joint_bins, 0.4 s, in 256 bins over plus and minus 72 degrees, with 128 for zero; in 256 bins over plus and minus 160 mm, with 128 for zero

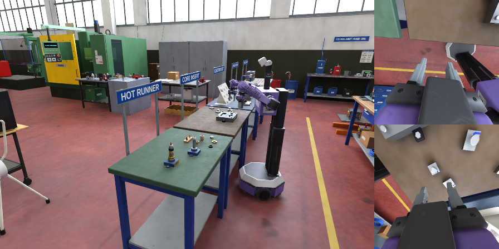R joints 118 82 79 128 -32 -125 28, 377 -304 167, 0 1 -100, 90 -44 -1, 50. L joints 152 85 57 127 57 141 145, 350 333 231, 0 0 -100, -41 -91 0, 50. Torso joints 745. Base. Camera 631 2432 763, 10 -94 -32, -99 -11 0

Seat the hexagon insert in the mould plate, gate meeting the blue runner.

118 139 118 121 102 147 68 137 128 128 128 128 128 128 128 137 128 128 128 128
